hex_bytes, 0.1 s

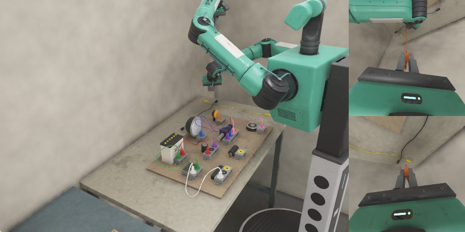R 186 718 1734, -3 81 58, -100 0 -4, 11. L 194 335 1695, -9 97 24, -95 0 -32, 11. Base. Camera 1740, -3 46 89, 100 6 0

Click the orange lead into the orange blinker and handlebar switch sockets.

8068027F4800800800FFF81180B7F3800800800FFF7558BE838
